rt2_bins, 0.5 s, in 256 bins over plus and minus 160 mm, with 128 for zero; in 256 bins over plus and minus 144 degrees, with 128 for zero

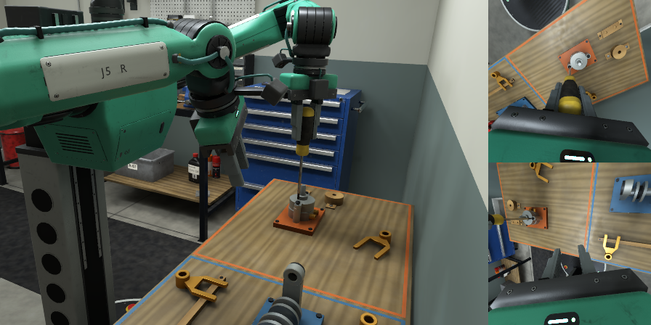R 454 -240 195, 16 39 -91, 10 -92 -38, 32. L 529 -28 217, 1 -2 -100, 74 67 0, 29. Base. Camera 616 -777 398, -26 91 -32, 96 29 4

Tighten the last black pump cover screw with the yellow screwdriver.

0 128 128 128 128 128 128 181 127 128 128 128 128 185 255 128 128 128
